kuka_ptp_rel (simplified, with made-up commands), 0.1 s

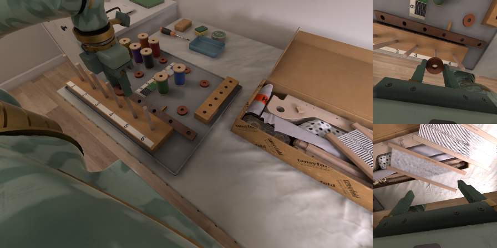R joints 152 -10 121 78 10 102 96, 537 -430 323, 0 0 -100, 0 -100 0, 110. L joints 122 93 -89 142 149 -128 96, 331 362 180, -1 1 -100, 1 -100 -1, 41. Torso joints 185. Base. Head 36 57. Camera 194 42 463, 44 32 -84, 59 -80 0

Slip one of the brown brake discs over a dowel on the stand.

L: PTP_REL {A1 -0.57, A2 0.08, A3 -0.57, A4 0.30, A5 -1.63, A6 1.23, A7 -0.69}
L: GRIP(30.8)
